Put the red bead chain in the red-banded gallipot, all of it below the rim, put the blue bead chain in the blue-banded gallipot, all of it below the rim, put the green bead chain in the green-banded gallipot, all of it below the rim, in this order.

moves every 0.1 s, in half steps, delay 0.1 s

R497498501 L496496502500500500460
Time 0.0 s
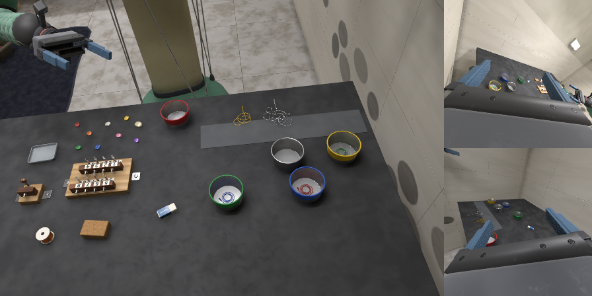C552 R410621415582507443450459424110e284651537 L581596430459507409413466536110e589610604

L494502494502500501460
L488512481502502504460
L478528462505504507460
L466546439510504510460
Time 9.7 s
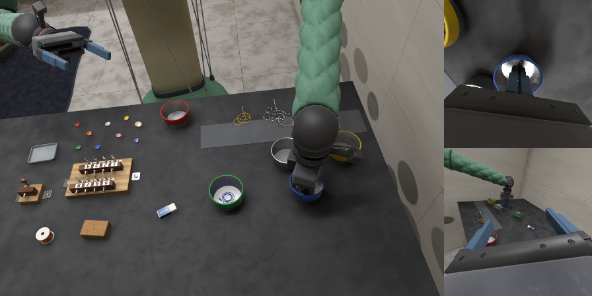C552 R409621415582507443450459424110e284651537 L530681355500600500462500407003e544597478

hold
hold
hold
hold
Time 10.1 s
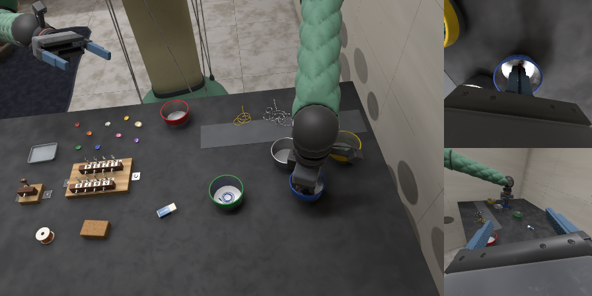C552 R409621415582507443450459424110e284651537 L530681355500600500462500407003e544597478

hold
hold
hold
hold
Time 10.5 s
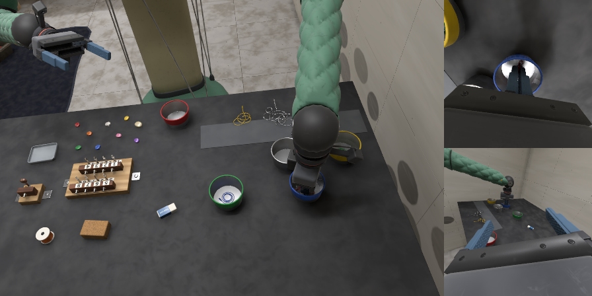C552 R409621415582507443450459424110e284651537 L530681355500600500462500407003e544597478

hold
hold
hold
hold
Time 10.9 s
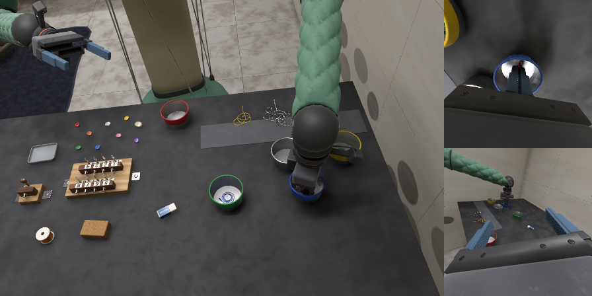C552 R409621415582507443450459424110e284651537 L530681355500600500462500407003e544597478

hold
hold
hold
hold
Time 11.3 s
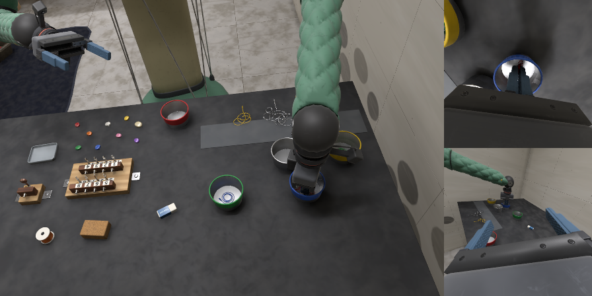C552 R409621415582507443450459424110e284651537 L530681355500600500462500407003e544597478

hold
hold
hold
hold
hold
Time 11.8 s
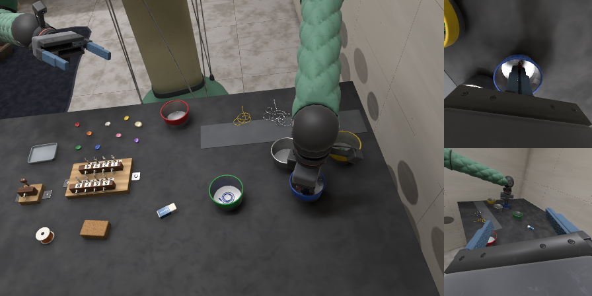C552 R409621415582507443450459424110e284651537 L530681355500600500462500407003e544597478

hold
hold
hold
hold
hold
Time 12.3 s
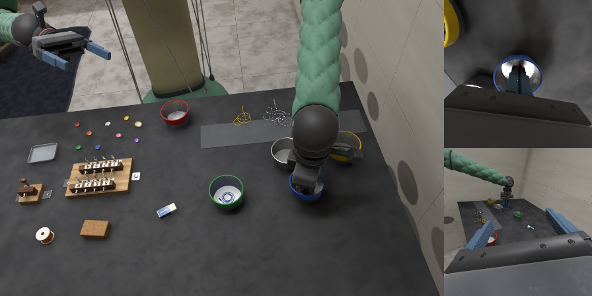C552 R409621415582507443450459424110e284651537 L530681355500600500462500407003e544597478

hold
hold
hold
hold
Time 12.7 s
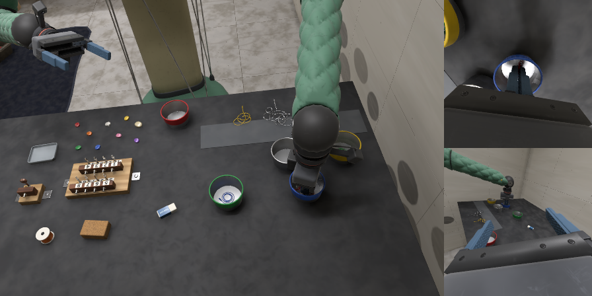C552 R409621415582507443450459424110e284651537 L530681355500600500462500407003e544597478

hold
hold
hold
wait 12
L501486503497500501500
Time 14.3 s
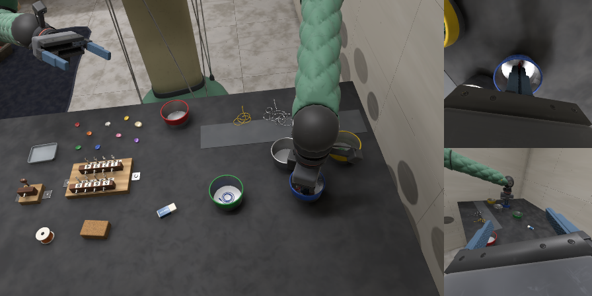C552 R409621415582507443450459424110e284651537 L530681355500600500462500407003e544597478

L501468503
L502438501495500501500
L500414500492500502500
L500398500490500501500
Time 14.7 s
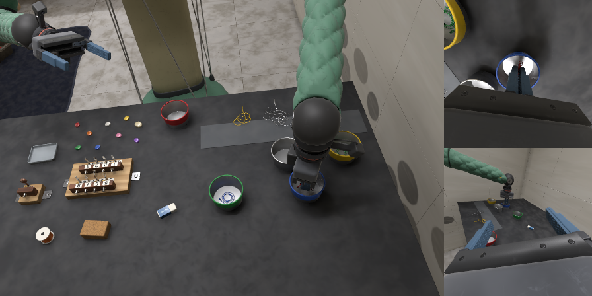C552 R409621414582507443450459424110e284651538 L530673355500600497463497407003e551594481

L497396501490500501500
L492394507489500503500
L478408518489500503500
L457434535486500504500
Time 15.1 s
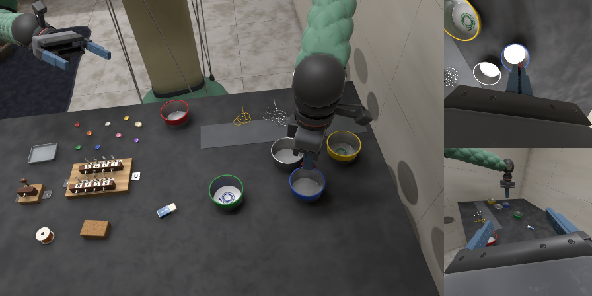C552 R409621415582507443450459424110e284651537 L527649356499599488463488408003e561588486

L434464555486500504500
L424490565486500504500
L418500566486500504500
L421506566489500503500
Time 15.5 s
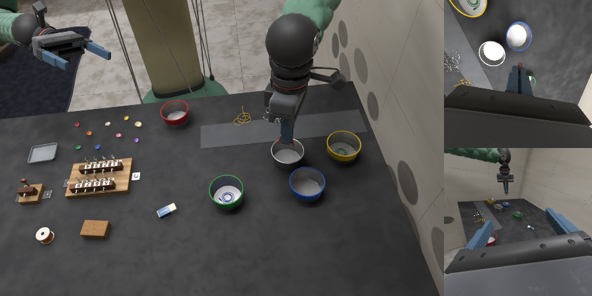C552 R409621415582507443450459424110e284651537 L514645367497598479463479409003e568591495

L418506566489500503500
L421504566486500504500
L420504567486500504500
L421504566487500502500
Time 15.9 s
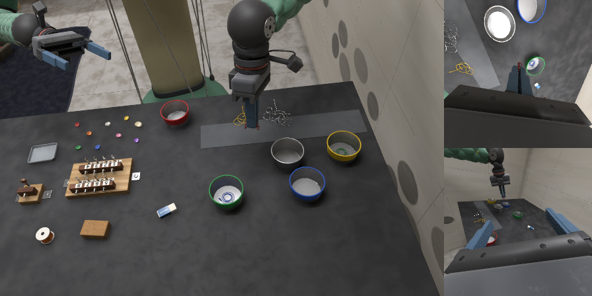C552 R409621415582507443450459424110e284651537 L495646382495595468464468412003e571597503

L421504566487502502500
L421504566487502502500
L424502565486500504500
L421504566488500505500
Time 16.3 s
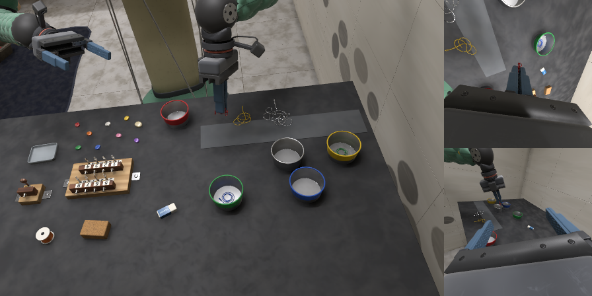C552 R409621415582507443450459424110e284651537 L478647396493591459464459416003e570604507

L421502566489500503500
L421502566487500502500
L424504565487500502500e477534508
L425504563487500502500e476532505
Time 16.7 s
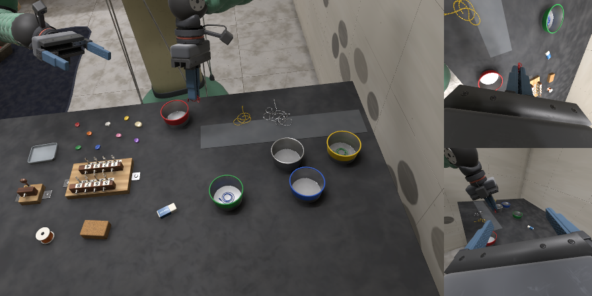C552 R409621415582507443450459424110e284651537 L463648408492587452465452419003e567612510

L433500556487500502500e476532502
L449502545492500502500
L468500528495500501500
L485498514
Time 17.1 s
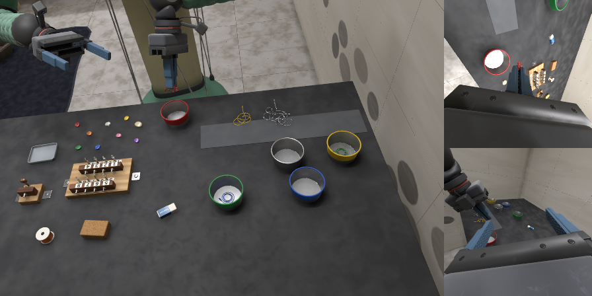C552 R409621415582507443450459424110e284651537 L450649418491583446466446423003e562618511

L497498505
hold
hold
hold
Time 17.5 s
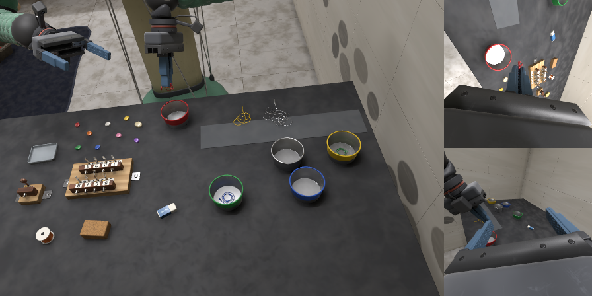C552 R409621414582507443450459424110e284651537 L448649419491583445466446423003e562618511

hold
L503496502
hold
hold
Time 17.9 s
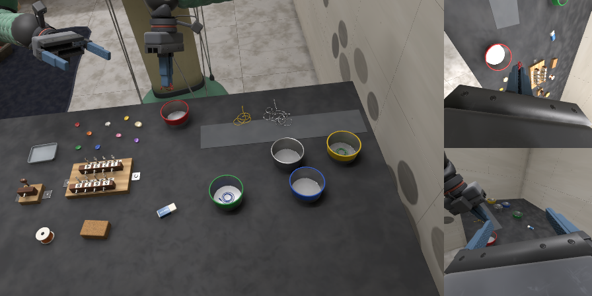C552 R409621415582507443450459424110e284651537 L449649419491583445466446423003e562618511

hold
hold
hold
hold
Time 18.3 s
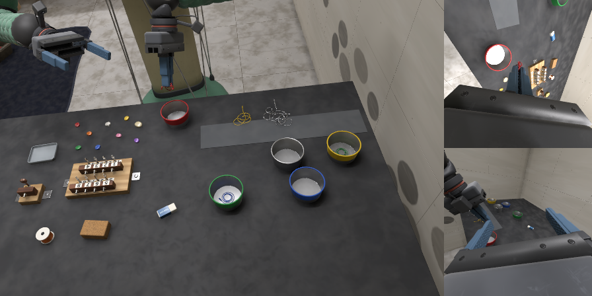C552 R409621415582507443450459424110e284651537 L449649419491583445466446423003e562618511

L499508502
L500524500
L499546497
L499562495e488518509
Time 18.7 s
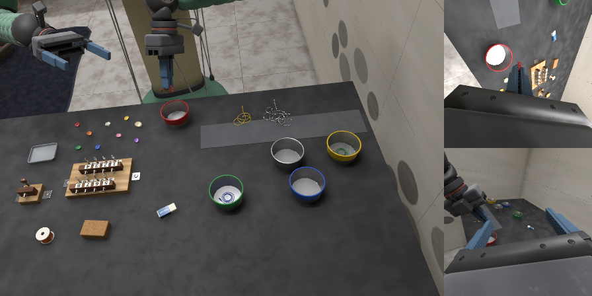C552 R409621415582507443450459424110e284651537 L448655418491583445466446423003e561620512

L496570495e486520508
L497568494e485522510
L497558498e485522510
L498544499e489516507
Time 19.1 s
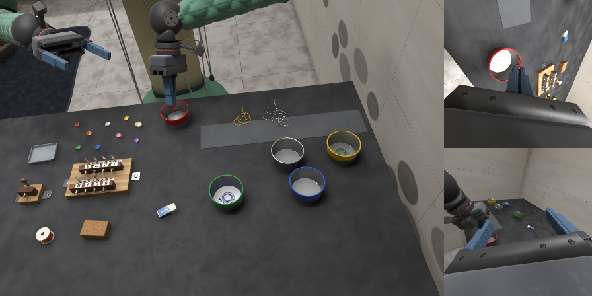C552 R409621414582507443450459424110e284651537 L447668417491583445466446423003e558625515

L500530500
L501524503500500500511
L502512504
L501502503
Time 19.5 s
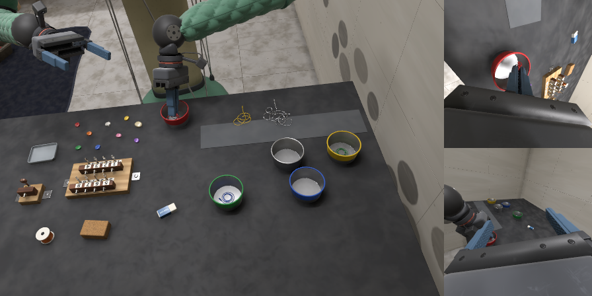C552 R409621415582507443450459424110e284651537 L447675417491583445466446423004e557627516

hold
hold
hold
hold
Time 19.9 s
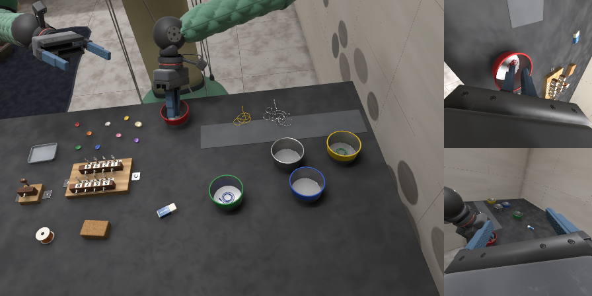C552 R409621415582507443450459424110e284651537 L447675417491583445466446423014e557627516

hold
hold
hold
hold
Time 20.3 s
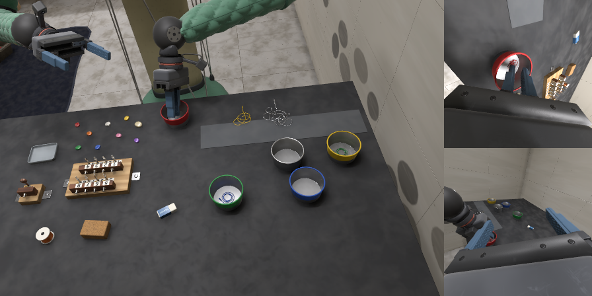C552 R409621415582507443450459424110e284651537 L447675417491583445466446423014e557627516

hold
hold
hold
hold
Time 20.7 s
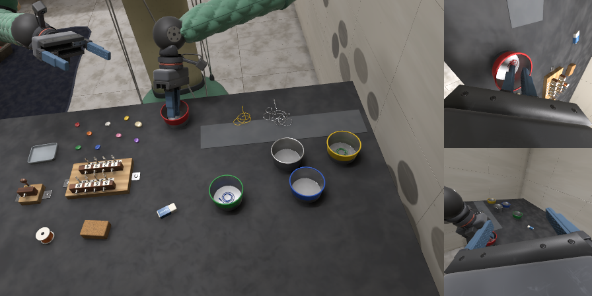C552 R409621415582507443450459424110e284651537 L447675417491583445466446423014e557627516

hold
hold
hold
hold
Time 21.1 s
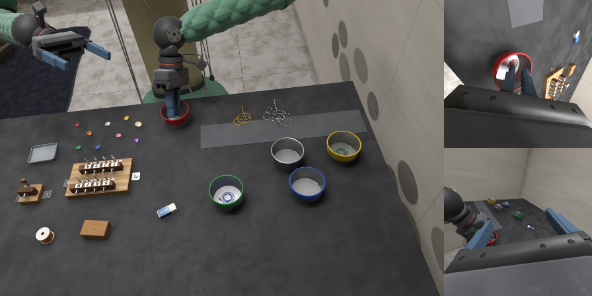C552 R409621415582507443450459424110e284651537 L447675417491583445466446423014e557627516

hold
L502482504504500500500
L502466504510500499519
L506442497518500497500e500466456
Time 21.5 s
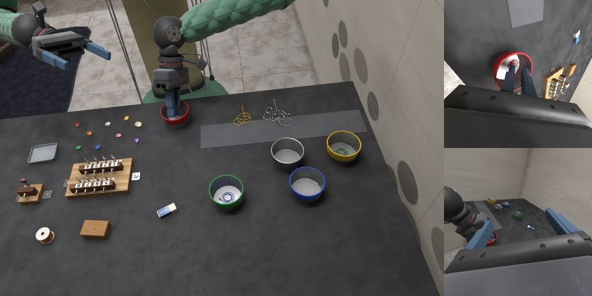C552 R409621415582507443450459424110e284651537 L447672417491585448466448422014e558625515

L512432486525500496500e498454443
L529448457525500496500
L541476431521500496500
L549492418518500497500
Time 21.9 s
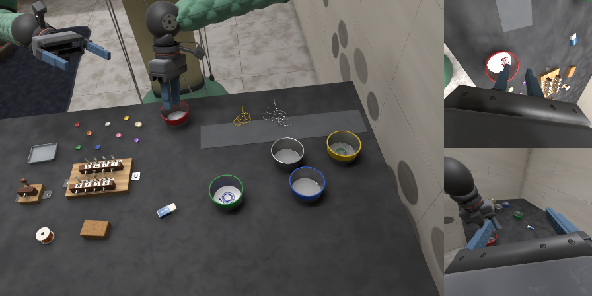C552 R409621414582507443450459424110e284651537 L451663411494592461464462415033e557617504

L552498412518500497500
L554500413518500497500e477468448
L550498416517500498500e475468447
L551498414515500497500
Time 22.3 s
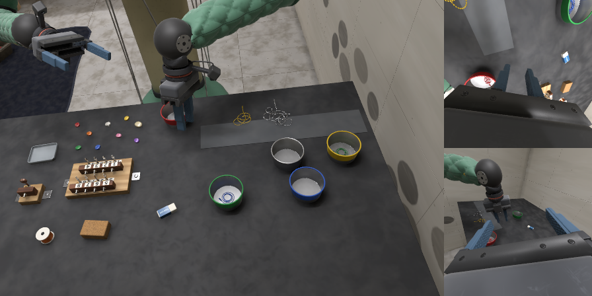C552 R409621414582507443450459424110e284651537 L463663389496597476463476410033e553610494

L550500416516500496500
L549500418516500496500
L551500414515500497500
L551500414515500497500
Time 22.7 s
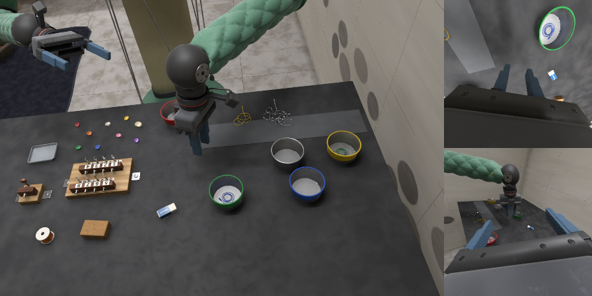C552 R409621414582507443450459424110e284651537 L473664373498599487463488408033e545604483

L548498419515500497500
L542500430514500496500
L533506445511500497500
L521514471
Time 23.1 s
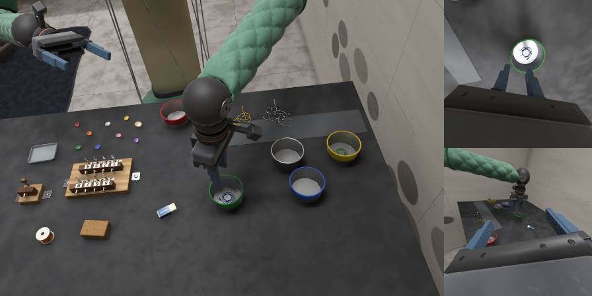C552 R409621414582507443450459424110e284651537 L483665355499600500463500407033e533597471

L509518492
L504510500
R502496504 L502500501
hold
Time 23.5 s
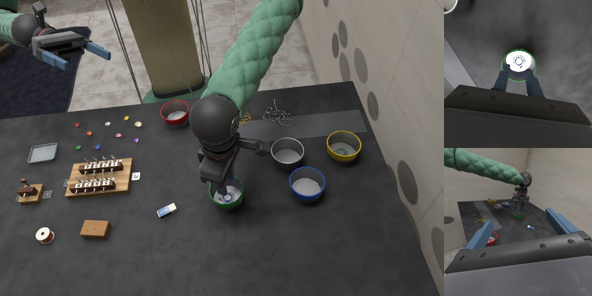C552 R409621415582507443450459424110e284651538 L484668353500600500463500407033e531597471

hold
hold
L501500503500494500500
L501504503500490500500
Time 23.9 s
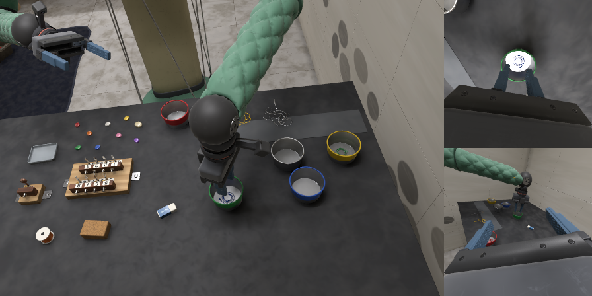C552 R409621415582507443450459424110e284651538 L484668353500600500464500407033e531598470

L499512502497482501500
L499516502497474501500
L499520502497470501500
L500522500496468500500
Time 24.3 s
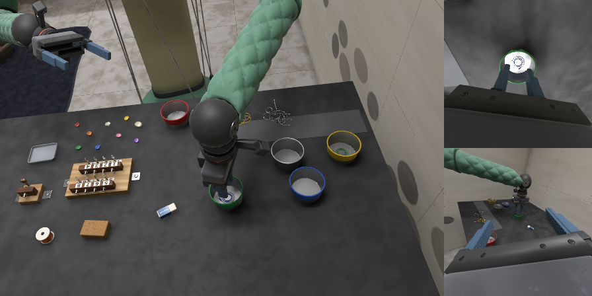C552 R409621415582507443450459424110e284651538 L484672353500600499481499402033e529600471

L499522502497472501500
L499518502497478501500
L501522503498488499500
L501526503
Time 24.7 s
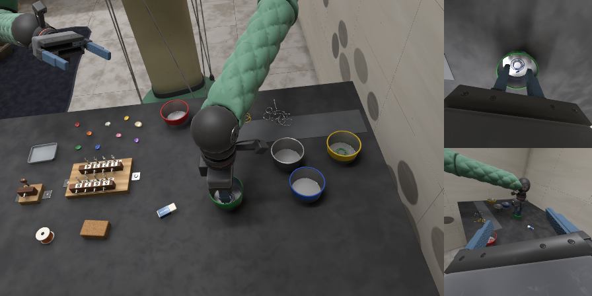C552 R409621415582507443450459424110e284651538 L483677353500600497496497400033e528603472

L499524502
L501518503
L502510504
hold
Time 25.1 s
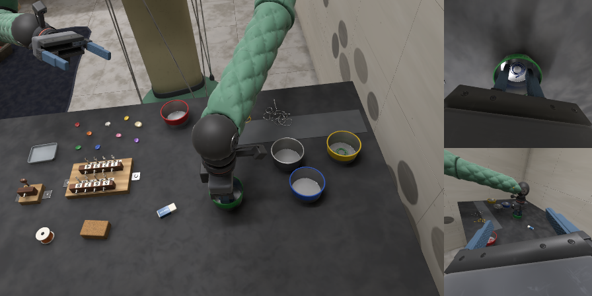C552 R409621415582507443450459424110e284651538 L483682352500600497497497400033e526604472

hold
hold
hold
L502500504503500502500
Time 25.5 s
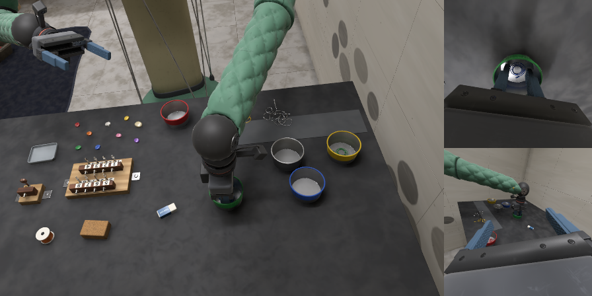C552 R409621415582507443450459424110e284651537 L483682353500600497497497400033e526604472

L501498505506500501467
hold
hold
hold
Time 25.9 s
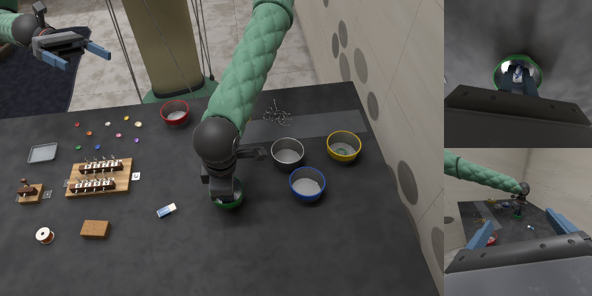C552 R409621414582507443450459424110e284651537 L483681353500600500497500400004e525603471

hold
hold
hold
hold
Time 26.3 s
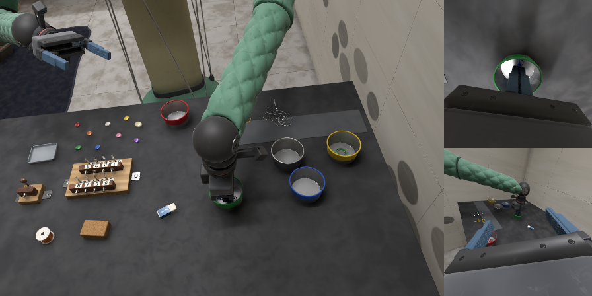C552 R409621415582507443450459424110e284651537 L483681353500600500497500400003e525603471

hold
hold
hold
hold
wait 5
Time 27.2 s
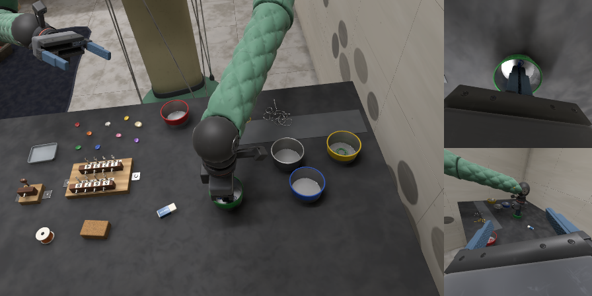C552 R409621415582507443450459424110e284651537 L483681353500600500497500400003e525603471

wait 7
L501490503498500499500
L503476502497500498500
L503454502493500496500
L503434502491500495500
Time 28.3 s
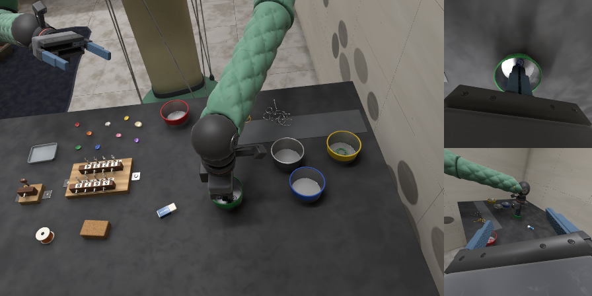C552 R409621414582507443450459424110e284651538 L484679353501600498497498400002e528602472

L503414499489500491500
L504398498487500490500
L502394497486500492500
L505396499484500491500
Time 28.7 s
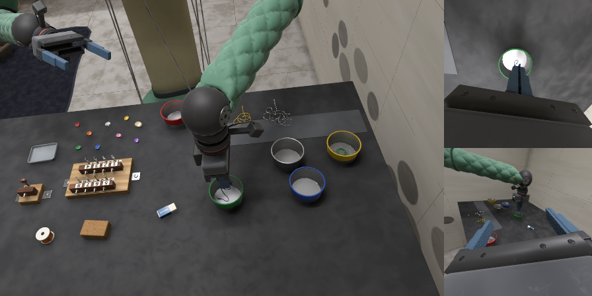C552 R409621415582507443450459424110e284651538 L484658352508599488497488401002e536596472

L514396499483500490500
L531406502482500487500
L561432502478500485500
L587470506477500484500
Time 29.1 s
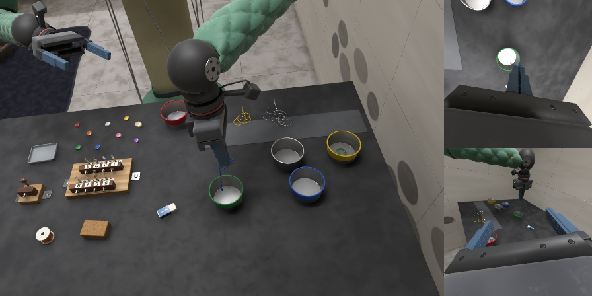C552 R409621415582507443450459424110e284651537 L491639352517595474495475403002e546588475

L602494507477500484500
L605502509476500486500
L605506509476500486500
L601506509478500485500
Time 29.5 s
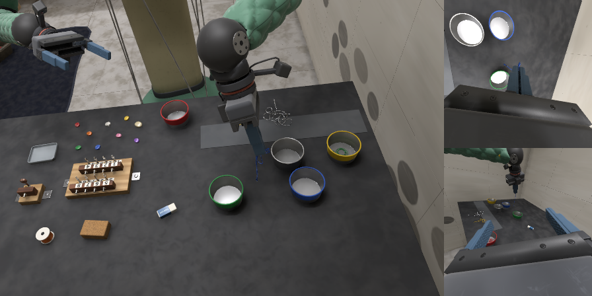C552 R409621415582507443450459424110e284651537 L512639353527587458491459409002e560589486

L590504508480500486500
L573502505484500488500
L552502506488500493500
L532500504491500495500
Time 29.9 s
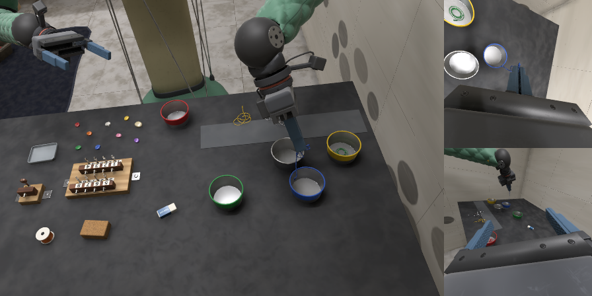C552 R409621415582507443450459424110e284651537 L528640354534579449488450414002e569589494

R499498502 L514498503
hold
hold
L499496502
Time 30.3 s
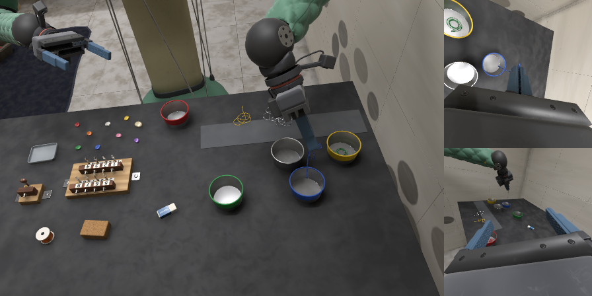C552 R409621415582507443450459424110e284651537 L530640354535577447487448416002e570589496

hold
R501496503
L499496502
hold
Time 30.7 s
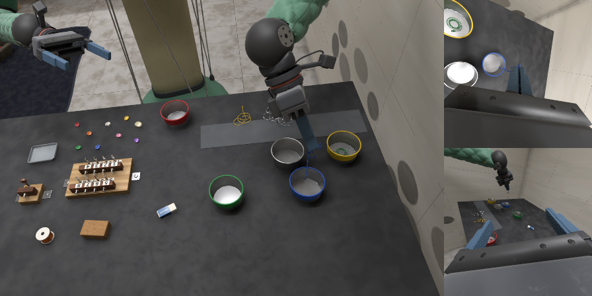C552 R409621415582507443450459424110e284651537 L530640354535577447487448416002e569589496

L499496502
hold
hold
hold
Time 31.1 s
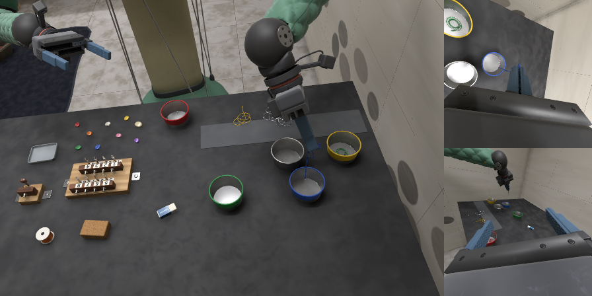C552 R409621415582507443450459424110e284651537 L530640354535577447487448416002e569589495

hold
hold
hold
hold
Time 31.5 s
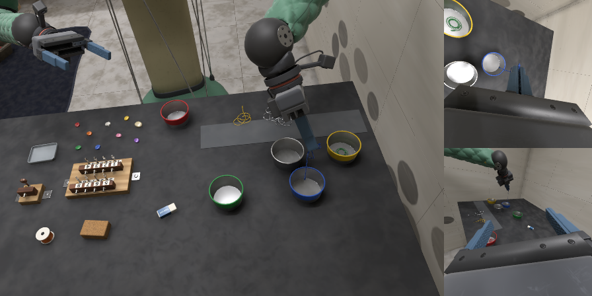C552 R409621415582507443450459424110e284651537 L530640354535577447487448416002e569589495

hold
hold
hold
hold
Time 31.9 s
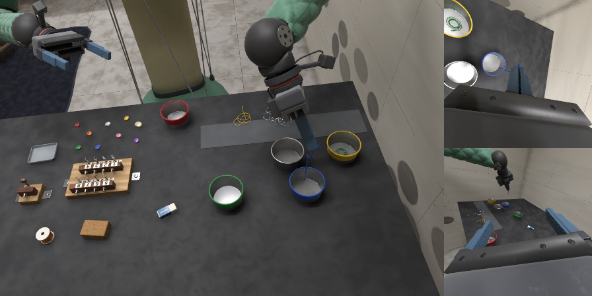C552 R409621415582507443450459424110e284651537 L530640354535577447487448416002e569589495

hold
hold
hold
hold
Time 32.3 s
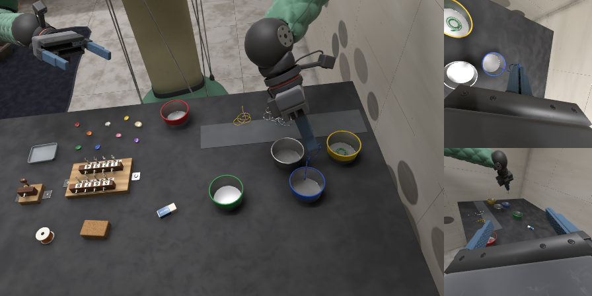C552 R409621415582507443450459424110e284651537 L530640354535577447487448416002e569589495

hold
hold
hold
hold
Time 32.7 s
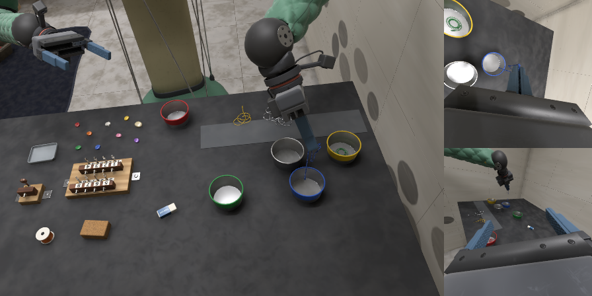C552 R409621415582507443450459424110e284651537 L530640354535577447487448416002e569589495

hold
hold
hold
hold
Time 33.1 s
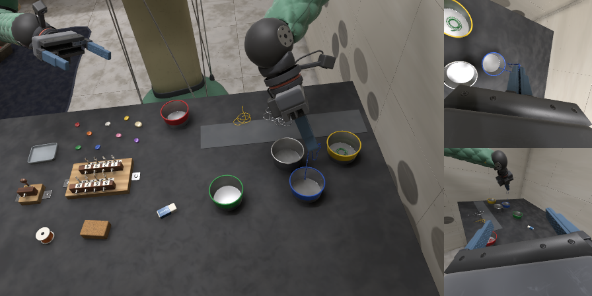C552 R409621415582507443450459424110e284651537 L530640354535577447487448416002e569589495

hold
hold
hold
hold
